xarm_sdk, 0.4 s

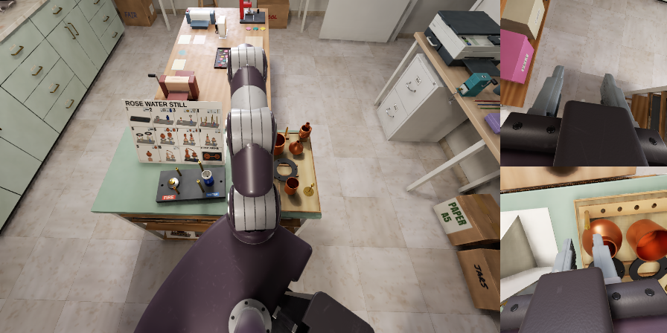R 382 -602 192, 6 -7 -100, -79 -61 -1, 26. L 355 391 245, 58 40 -71, 57 -82 1, 52. Base. Head -55 60. Camera -20 -58 874, 28 -41 -87, -82 -57 0
right.set_servo_cartesian([381.5, -601.8, 191.9, -179.6, -5.0, -52.4])
right.set_gripper_position(236)
left.set_servo_cartesian([354.9, 391.3, 245.0, 179.4, -44.5, 35.4])
left.set_gripper_position(468)
base.move(0.0, 0.0, 0.0)
head.move(-55.5, 59.8)

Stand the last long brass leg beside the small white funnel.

right.set_servo_cartesian([381.2, -610.5, 187.0, -180.0, -5.8, -53.0])
left.set_servo_cartesian([354.5, 392.2, 244.7, 179.5, -44.5, 35.5])
base.move(0.0, -0.1, 0.0)
